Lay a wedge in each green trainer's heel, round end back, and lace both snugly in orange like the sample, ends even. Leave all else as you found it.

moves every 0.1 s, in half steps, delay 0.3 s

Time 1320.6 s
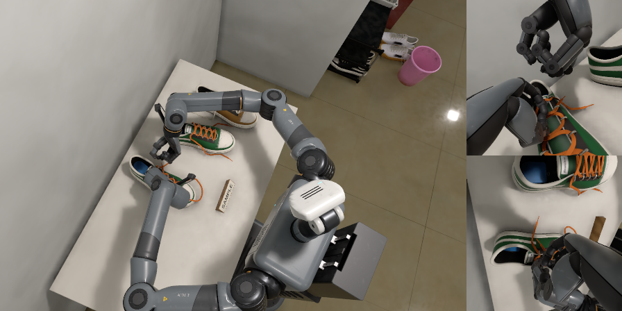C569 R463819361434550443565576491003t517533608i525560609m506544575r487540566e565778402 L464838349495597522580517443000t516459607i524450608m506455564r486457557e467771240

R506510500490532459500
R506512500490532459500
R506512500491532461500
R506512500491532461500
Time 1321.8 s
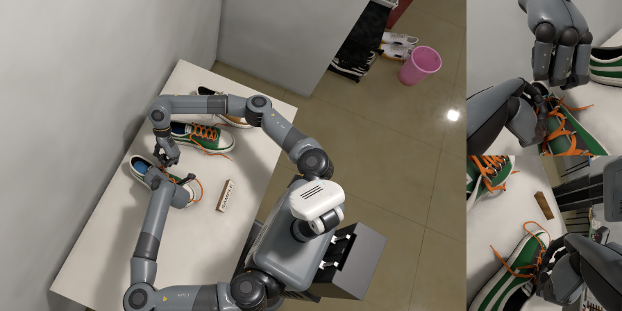C569 R467826362453581464580521444003t517533608i525560609m506544575r487540566e553778395 L464838349495597522580517443000t516459607i524450608m506455564r486457556e467771240

R502536506500494500500
R502542506499492498500
R500540506500492500500
R498534501
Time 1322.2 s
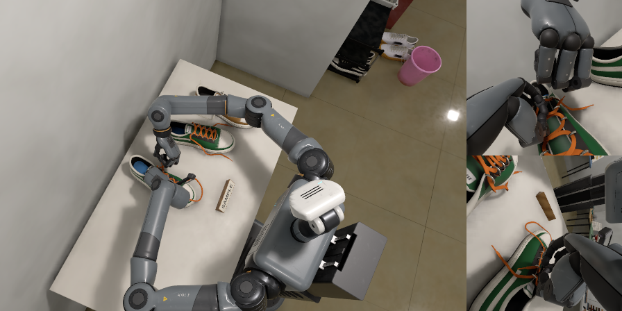C569 R467830362454581462581521446003t517533608i525560609m506544575r487540566e553779394 L464838349495597522580517443000t516459607i524450608m506455564r486457556e467771240

R495528498500498500500
R492522495
R491520493
R493516492
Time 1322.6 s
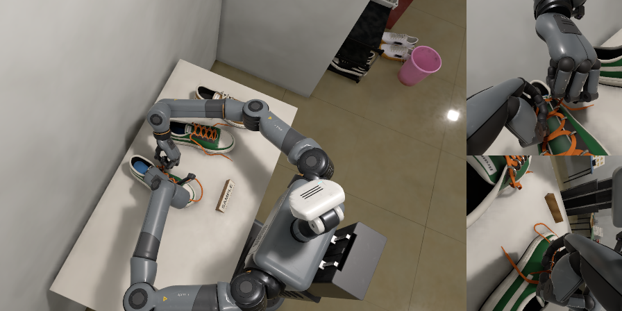C569 R467838362456581460584521449003t517533608i525560609m506544575r487540566e551782392 L464838349495597522580517443000t516459607i524450608m506455564r486457556e467771240

R495512493
R497506497
hold
hold
